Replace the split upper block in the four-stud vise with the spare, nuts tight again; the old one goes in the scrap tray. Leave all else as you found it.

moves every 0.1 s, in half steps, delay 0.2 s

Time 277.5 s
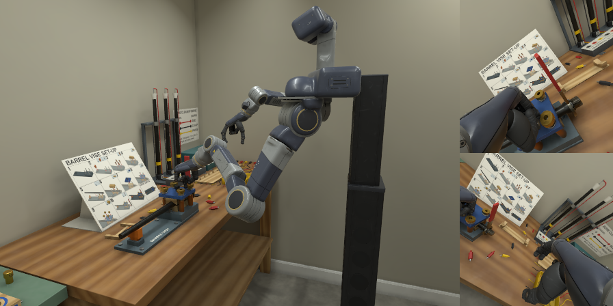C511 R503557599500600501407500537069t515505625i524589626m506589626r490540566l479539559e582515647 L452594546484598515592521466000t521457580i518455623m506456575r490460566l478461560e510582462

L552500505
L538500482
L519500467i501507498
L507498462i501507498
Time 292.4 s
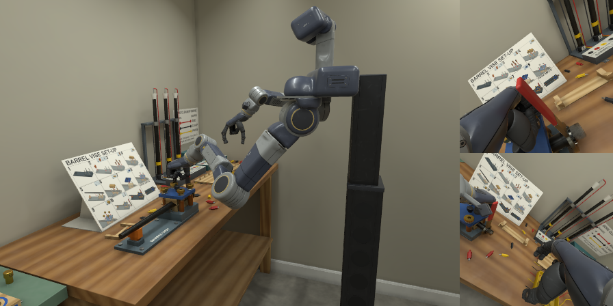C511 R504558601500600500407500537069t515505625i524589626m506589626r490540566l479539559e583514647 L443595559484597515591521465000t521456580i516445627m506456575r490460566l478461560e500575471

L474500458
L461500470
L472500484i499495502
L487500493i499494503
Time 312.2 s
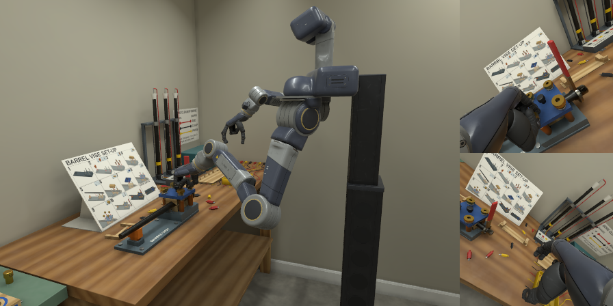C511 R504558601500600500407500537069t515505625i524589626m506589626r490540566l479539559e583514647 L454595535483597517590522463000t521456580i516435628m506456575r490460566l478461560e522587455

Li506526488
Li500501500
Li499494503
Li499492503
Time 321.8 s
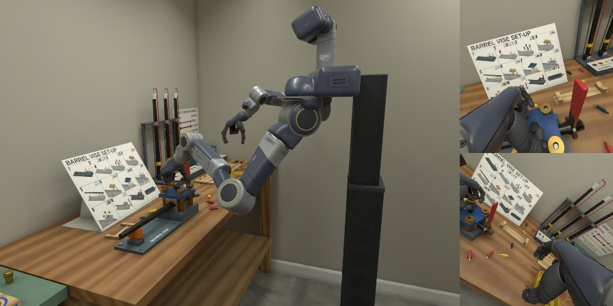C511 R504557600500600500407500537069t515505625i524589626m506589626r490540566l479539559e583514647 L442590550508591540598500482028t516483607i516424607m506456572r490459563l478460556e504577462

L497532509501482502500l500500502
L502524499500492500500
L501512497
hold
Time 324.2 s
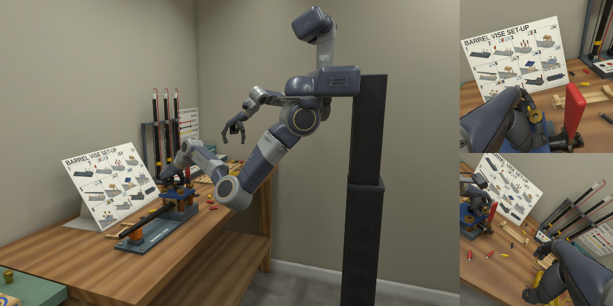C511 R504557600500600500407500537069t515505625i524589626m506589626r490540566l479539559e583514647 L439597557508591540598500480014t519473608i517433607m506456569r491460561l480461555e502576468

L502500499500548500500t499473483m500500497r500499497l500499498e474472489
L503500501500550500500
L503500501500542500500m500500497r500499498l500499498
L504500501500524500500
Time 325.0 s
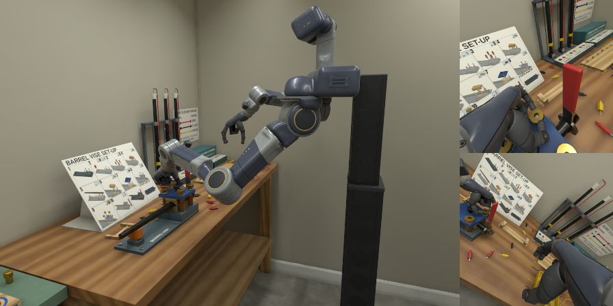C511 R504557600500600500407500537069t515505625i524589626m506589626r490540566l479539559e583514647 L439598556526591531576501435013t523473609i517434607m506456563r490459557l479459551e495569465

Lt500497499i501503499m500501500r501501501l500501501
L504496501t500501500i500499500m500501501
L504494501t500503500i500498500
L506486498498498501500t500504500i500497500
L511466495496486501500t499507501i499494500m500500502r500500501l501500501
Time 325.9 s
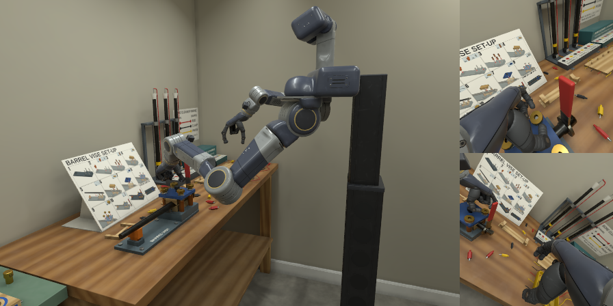C511 R504557600500600500407500537069t515505625i524589626m506589626r490540566l479539559e583514647 L441593556523592531580499441023t522479609i517428607m506456565r491459558l478460552e495569463

L560506479483440507500t498500499r499499503l500500502e511516522
L541522485487458506500m500500502r499500502l500500502e512516519
L522532491492476502500m500500501e512514513
L511532495496488499500l500500502
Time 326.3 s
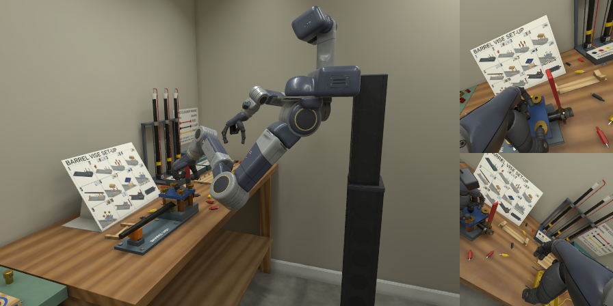C511 R504557600500600500407500537069t515505625i524589626m506589626r490540566l479539559e583514647 L454591550504597525599499486028t517483607i516423607m506457573r490459564l479461557e499574465

L505524496497494499500l500500501
L501510497
hold
hold
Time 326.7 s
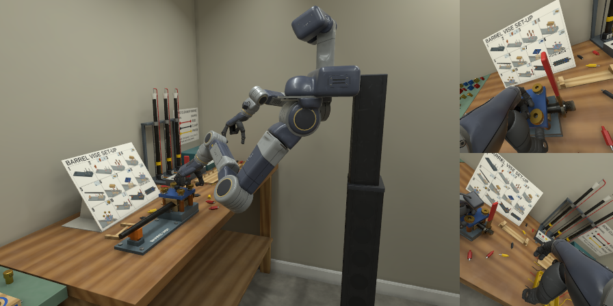C511 R504557600500600500407500537069t515505625i524589626m506589626r490540566l479539559e583514647 L457597549500598521600500499028t516482606i516423607m506457574r490460566l478461560e502576466

Lt500499500i500502500
Lt500495500i500505500
hold
Li501505500
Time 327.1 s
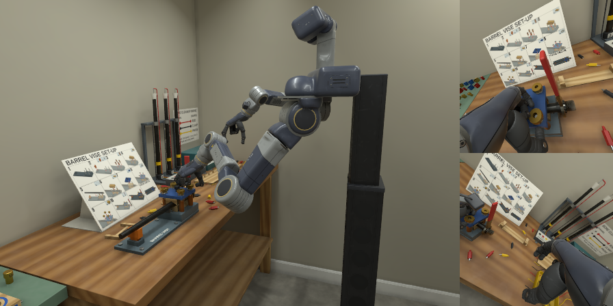C511 R504557600500600500407500537069t515505625i524589626m506589626r490540566l479539559e583514647 L457598549501598521600500499027t516482606i516424607m506457574r490460566l478461560e502576466

Li501505500
Lt501499500i501505500
Lt500504500i500505500
Lt500500499i500501499
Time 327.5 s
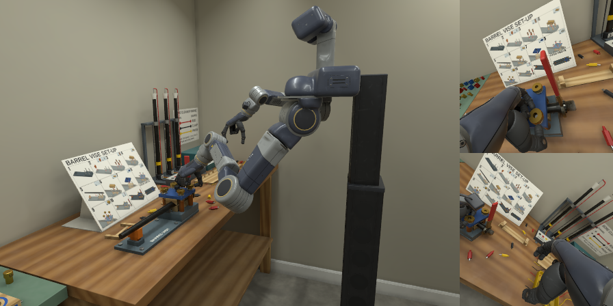C511 R504557600500600500407500537069t515505625i524589626m506589626r490540566l479539559e583514647 L457598549501598521600500499019t516477606i517430607m506457574r490460566l478461560e502576466

Lt500491497i501508496m500500498r500500498l501500498
Lt502481494i503516492m500500497r500500497l501500497
Lt503475490i505522487m500500497
Li505522487m500500497r500500497l501500497
Lt503475489i505525485m500500497r500500497
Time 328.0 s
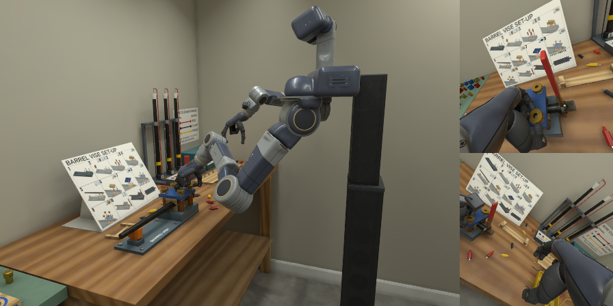C511 R504557600500600500407500537069t515505625i524589626m506589626r490540566l479539559e583514647 L457598549501598521600500499015t517475605i517433607m506457572r490460564l479461558e502576466

L502500499500516500500m500500497l501499498
L500500500500536500500m500500497r500499497l500500498
L500502500501546502500i505525484m500500497l500500498
L501502502501548502500e498490467
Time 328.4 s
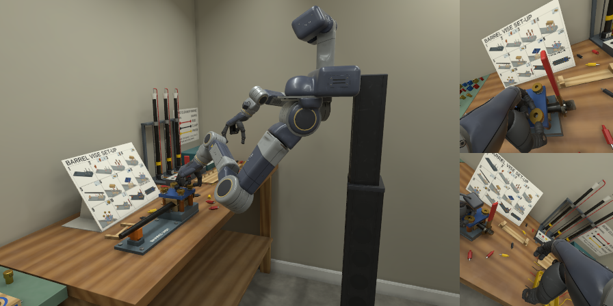C511 R504557600500600500407500537069t515505625i524589626m506589626r490540566l479539559e583514647 L457597549502598521600499494014t518473606i518433608m506457568r490460561l479461555e502576465

L501502502500548500500t501476487m500500497r500499498l500499498
L501502502500550500500
L503502501501550502500
L503502501501546502500m500499499r500499499l500499499
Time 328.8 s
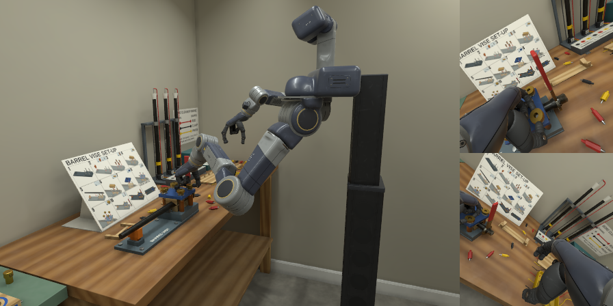C511 R504557600500600500407500537069t515505625i524589626m506589626r490540566l479539559e583514647 L457597549509598519592500460014t519473607i517433608m506457565r490459558l479460553e502574458

L503500501500532500500
hold
hold
Lt500479490i505522487r500499499
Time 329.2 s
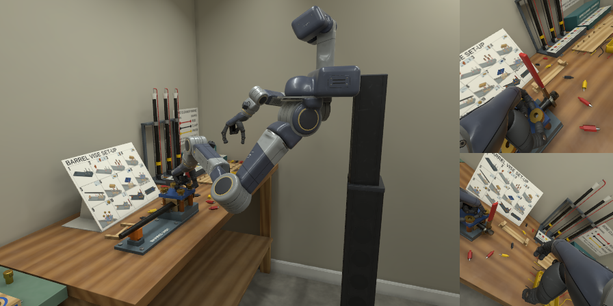C511 R504557600500600500407500537069t515505625i524589626m506589626r490540566l479539559e583514647 L457597549514598516574500433014t519473606i517433608m506456563r490458557l478459551e500571455

L504498501t500491497i502510496
Lt500501500i500500501r500501500
L502492499500498500500t500502500i500498500r500501501
L496472495502488499500t500504500i500497499e491488499
L484454490508474498500t500505501i500496499e489488497
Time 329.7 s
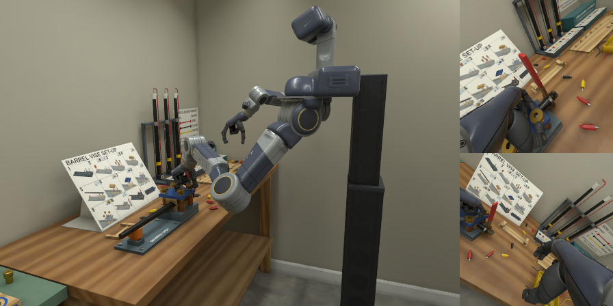C511 R504557600500600500407500537069t515505625i524589626m506589626r490540566l479539559e583514647 L457597549514598516574500432015t518474607i517433608m506456563r490457556l478459551e500571455

L455464476513458496500t498507500i499492500m500501504r500501502l500500502
L428486466515444495500m500500506r500503503l500501503
L418498461517440493500i499496500m500500506r500501506l501502506
L422504464517444493500m500500506r500500504l500501504
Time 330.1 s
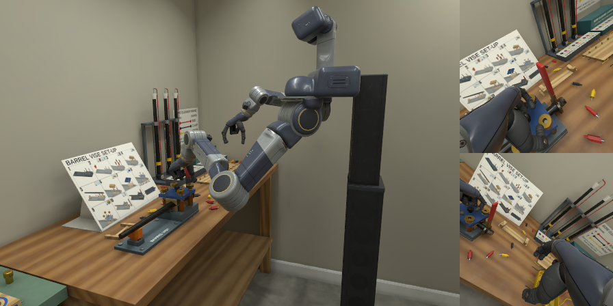C511 R504557600500600500407500537069t515505625i524589626m506589626r490540566l479539559e583514647 L452590547513596523585502447023t518480607i517427608m506456564r490458557l478459551e499570454

L443518472511456496500m500501505r500500503l500500503
L466530484508468500500m500500504r500500502l500500502e511512507
L485532492506480500500m500500502r500500502
L499528496502490499500r500500502l501500502
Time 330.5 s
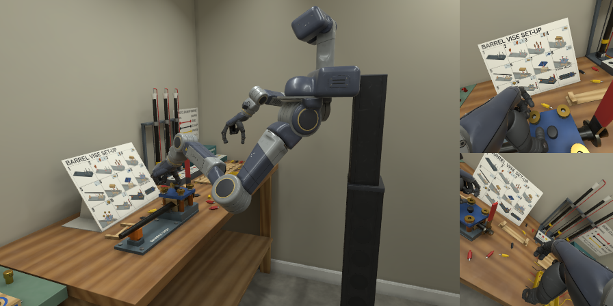C511 R504557600500600500407500537069t515505625i524589626m506589626r490540566l479539559e583514647 L435592541505592538599500485028t516483607i516423608m506457572r490460563l478460557e501573456

L501516497500496500500r500500502
hold
hold
Ll500501500
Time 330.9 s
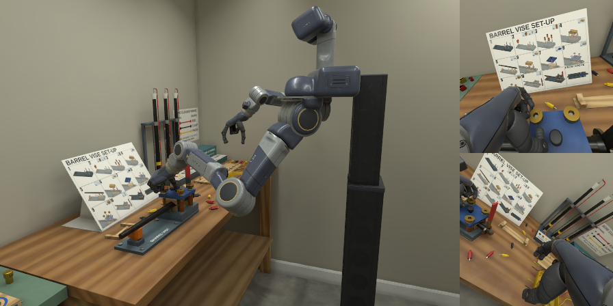C511 R504557600500600500407500537069t515505625i524589626m506589626r490540566l479539559e583514647 L433598540502591541600500495028t516483607i516424608m506457574r490460565l479460559e504576457

Lt500495500i500504500
Li500505500
Li501505500
Lt500498500i500505500
Li500505500
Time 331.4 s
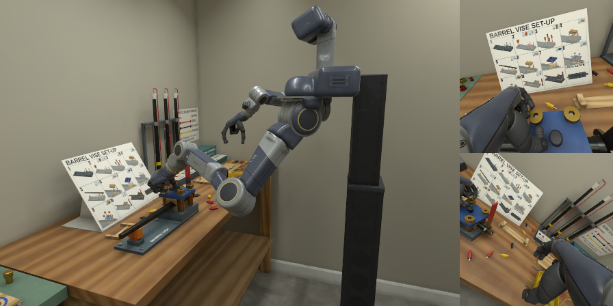C511 R504557600500600500407500537069t515505625i524589626m506589626r490540566l479539559e583514647 L433598540502591541600500495023t516479607i516427608m506457574r490460566l479461559e504576457

Li501505500
Lt501497500i501505500
Lt501496500i500500499
Lt501496499
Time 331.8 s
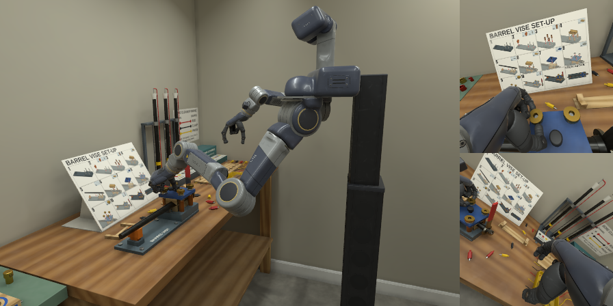C511 R504557600500600500407500537069t515505625i524589626m506589626r490540566l479539559e583514647 L433598540502591541600500495018t516477607i517432608m506457574r490460566l479461559e504576457

Lt501492497i502510496m500500499r500500499l500499499
Lt502483493i504520491m500500497r500500497l501500498
Lt501485494i503518492l501500497
L502498499500504500500t500487495i501515493m500500497r500500497l501499497
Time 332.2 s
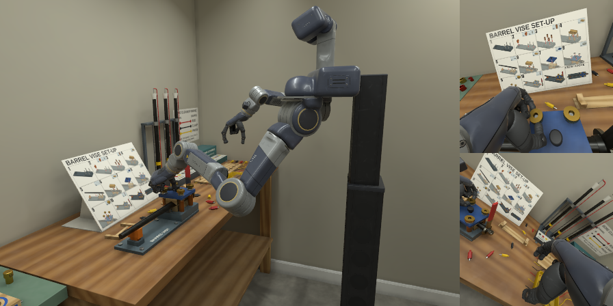C511 R504557600500600500407500537069t515505625i524589626m506589626r490540566l479539559e583514647 L433598540502591540600500495015t517474606i517432608m506457574r490460566l479461559e504576457

L503498501500520500500t501484493i502517491m500500497r500500497l501500497
L502500499500538500500t501483492i503518490m500500497r500500497l500500498
L502500499500548500500t501485493i503517492m500500497r500500497l500500498
L502500499500548500500t500487494i503515493m500500497r499500497l500500498
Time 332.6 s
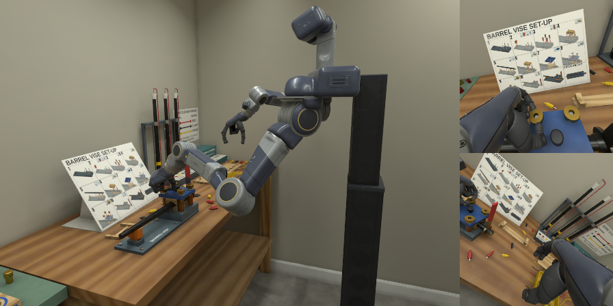C511 R504557600500600500407500537069t515505625i524589626m506589626r490540566l479539559e583514647 L433598540505591540599500489015t517475607i517434608m506456570r491460562l479460555e503575456

L502500499500548500500t500484493i503517492m500500497l500499498
L503500501500548500500t500481491i504519490m500500497r500499498l500499498
L503500501500548500500t500479490i504521488e471468507
L504498501500546500500t501476488i505524486m500499498l500499499
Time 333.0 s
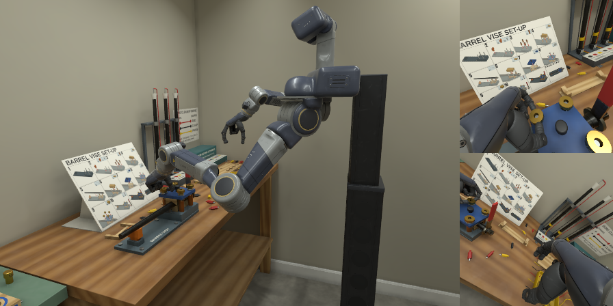C511 R504557600500600500407500537069t515505625i524589626m506589626r490540566l479539559e583514647 L433598540517591537591500459015t518474607i517434608m506456566r490460559l479460553e499570454

L505498503500530500500t501475487i502526483r499499499
Lm500499499l500499499
Lr500499499
Lt501474486r500498499
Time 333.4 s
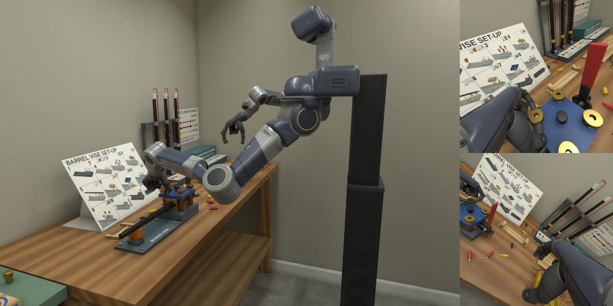C511 R503558600500600500407500537069t515505625i524589626m506589626r490540566l479539559e583514647 L433598540529591529571500430015t518474607i518434608m506456563r490459557l478459551e494565456

Lt501480491i504521489r500499500
L504496499t500493497i501508497
L504496499t500501500i501500500r500501500
L504494499t500503500i500498500r500501500
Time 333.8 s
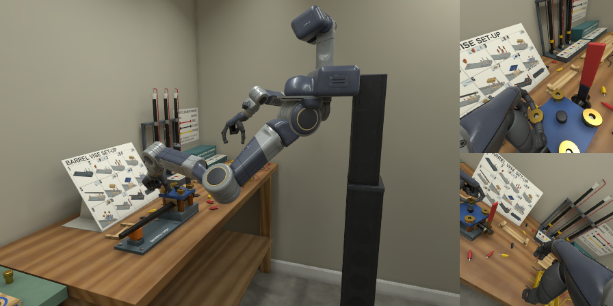C511 R504557600500600500407500537069t515505625i524589626m506589626r490540566l479539559e583514647 L433598540529591529571500430015t518474607i517434608m506455563r490457556l478458551e494565456

L506490498500498500500t500504500i500496500
L509472495500488500500t500505500i500496499
L518458492500474500500t499506500i499491499m500501505r500502503l501502502
L537468484500454500500t499504499i499493499m500500506r500501506l501502505
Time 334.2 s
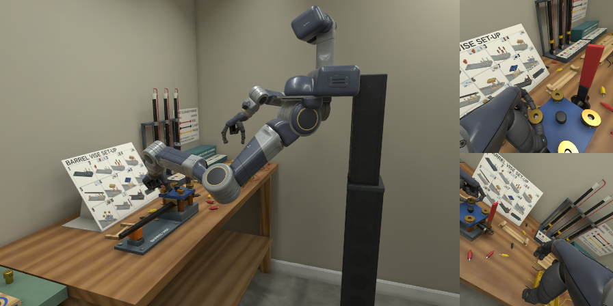C511 R504557600500600500407500537069t515505625i524589626m506589626r490540566l479539559e583514647 L433597540529591529571500430018t518476607i517431609m506455563r490458556l478458551e494565455

L556486478500436500500i499496500m500500506l500501504
L566496475500430500500m500500506r500500503l500501503
L564502478500432500500i500501500m500501505r500500502l500500503e558552499
L549518483500446500500r500500502e549542508
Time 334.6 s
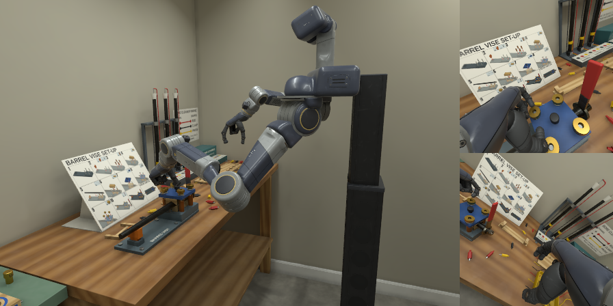C511 R504557600500600500407500537069t515505625i524589626m506589626r490540566l479539559e583514647 L440591537518591537590500457028t517482607i516423608m506456569r490460561l479460555e502570449

L530532489500464500500m500500502r500500502l500500503
L515534495497480499500r500500502
L506526498497492499500r500500502
L504516499500498500500
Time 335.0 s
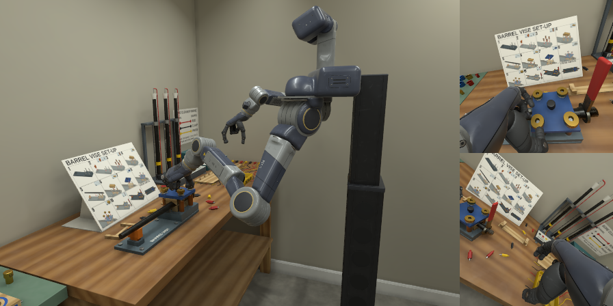C511 R504557600500600500407500537069t515505625i524589626m506589626r490540566l479539559e583514647 L449593533502591541600500494027t517482606i516424608m506457573r490460564l478460557e514581450

hold
hold
hold
Lt500495500i500505500
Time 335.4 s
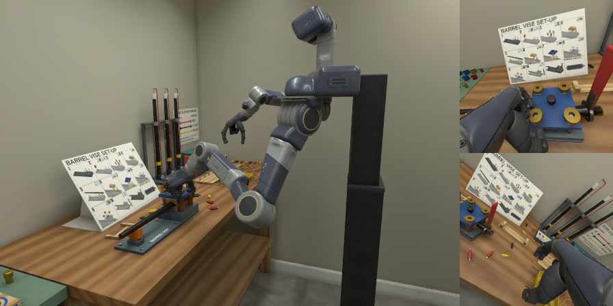C511 R504557600500600500407500537069t515505625i524589626m506589626r490540566l479539559e583514647 L450598533500591541600500501028t517482606i516424608m506456574r490460566l478461559e517583451

hold
Li500505500
Li500505500
Lt500499500i500505500
